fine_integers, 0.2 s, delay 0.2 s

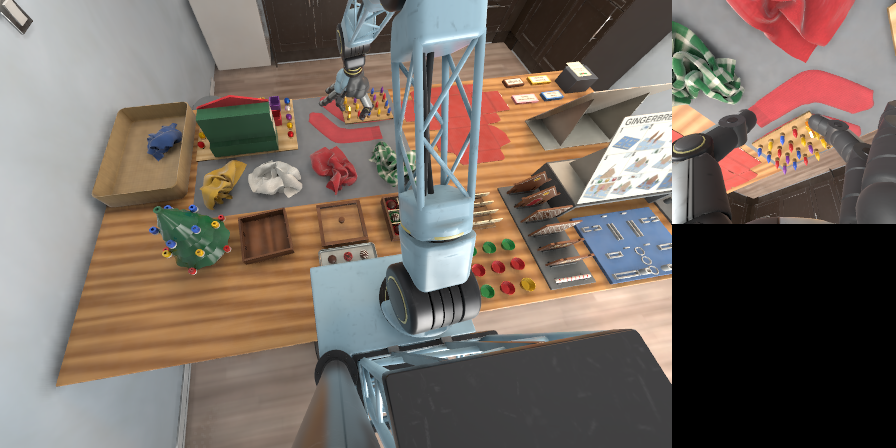R 790 7 989, 15 -7 -99, 63 78 4, 63, tips 0 -46 176, 30 119 162, 0 41 178, -30 125 157. Base. Camera 1 194 1655, 43 -7 -90, -15 -99 0
79045,712,98875,10000,28021,-264,6289,0,-4568,17591,3034,11893,16200,0,4050,17772,-3034,12472,15702,0,0,0

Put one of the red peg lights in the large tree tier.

87916,-6694,95770,9180,27012,-242,3745,0,-3067,17595,3034,12448,15641,0,2901,17772,-3034,12386,15688,5,0,0
